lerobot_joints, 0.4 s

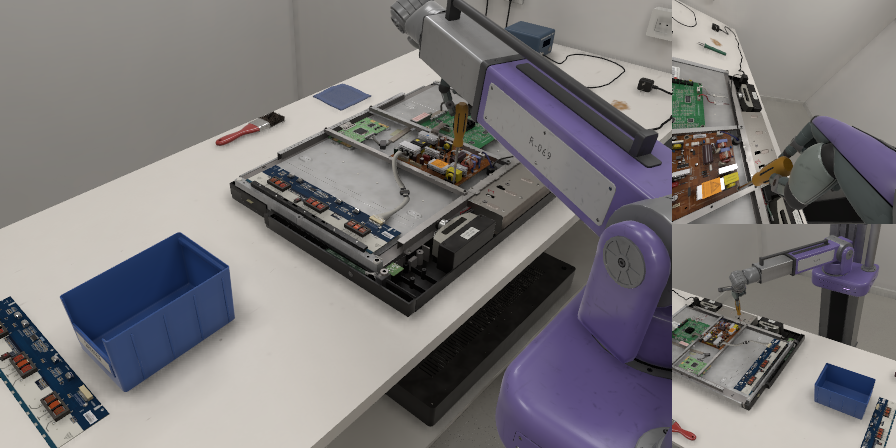R joints 24 95 169 -35 -109 108, 570 -342 1048, 1 0 -100, -76 -65 0, 2, tips 15 30 121, 16 62 122, 7 32 70, -8 29 64, -17 31 57. Torso joints 689. Camera -45 626 1596, 57 -56 -59, -71 -70 -2
{"j1.pos": 23.5, "j2.pos": 95.3, "j3.pos": 168.5, "j4.pos": -35.0, "j5.pos": -109.1, "j6.pos": 108.3, "grip.pos": 2, "thumb_x.pos": 14.9, "thumb_y.pos": 30.2, "thumb_z.pos": 121.4, "index_x.pos": 15.7, "index_y.pos": 62.4, "index_z.pos": 122.2, "middle_x.pos": 6.9, "middle_y.pos": 32.3, "middle_z.pos": 69.7, "ring_x.pos": -7.5, "ring_y.pos": 29.1, "ring_z.pos": 64.3, "little_x.pos": -16.9, "little_y.pos": 30.5, "little_z.pos": 57.0, "t1.pos": 688.6}

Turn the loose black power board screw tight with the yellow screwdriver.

{"j1.pos": 23.1, "j2.pos": 95.8, "j3.pos": 151.9, "j4.pos": -36.3, "j5.pos": -104.8, "j6.pos": 101.0, "grip.pos": 0, "thumb_x.pos": 20.1, "thumb_y.pos": 62.2, "thumb_z.pos": 105.9, "index_x.pos": 21.8, "index_y.pos": 31.7, "index_z.pos": 110.1, "middle_x.pos": 6.8, "middle_y.pos": 32.2, "middle_z.pos": 70.2, "ring_x.pos": -7.8, "ring_y.pos": 29.2, "ring_z.pos": 63.1, "little_x.pos": -16.1, "little_y.pos": 30.6, "little_z.pos": 57.5, "t1.pos": 688.5}
